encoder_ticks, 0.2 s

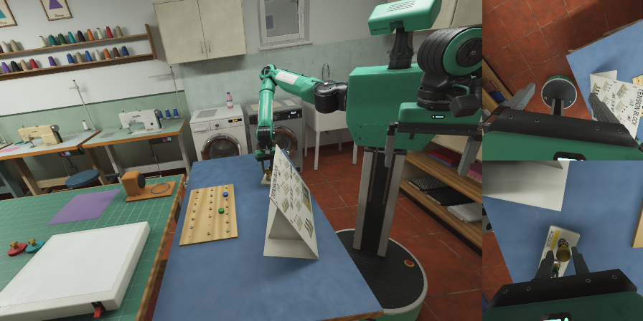R joints 65 123 -111 136 -113 52 158, 163 -525 902, 0 0 -100, 65 -76 0, 36. L joints 112 20 -93 83 -70 97 -117, 609 51 1253, 0 0 -100, 0 -100 0, 110. Torso joints 710. Base. Camera 1142 -34 1511, -75 -50 -44, -50 86 -12
2793,3447,782,3591,758,2635,3840,36,3323,2281,986,2992,1251,3150,719,110,710,0,0,2048

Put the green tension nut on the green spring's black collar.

2791,3449,785,3591,762,2635,3836,36,3322,2280,986,2992,1251,3150,719,110,710,0,0,2048
